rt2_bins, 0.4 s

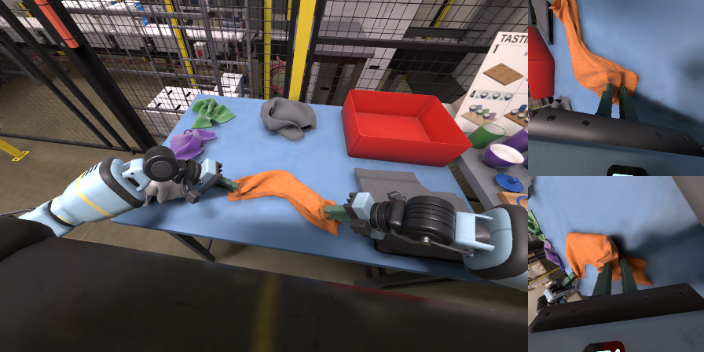R 417 -148 31, 31 59 -74, -35 -65 -67, 16. L 461 153 28, 22 -67 -71, -22 67 -70, 13. Base. Head 8 54. Camera 186 11 500, 57 9 -81, 15 -99 0

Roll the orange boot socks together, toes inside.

0 123 119 133 128 128 128 215 125 137 134 128 128 128 214 128 128 128 128 128
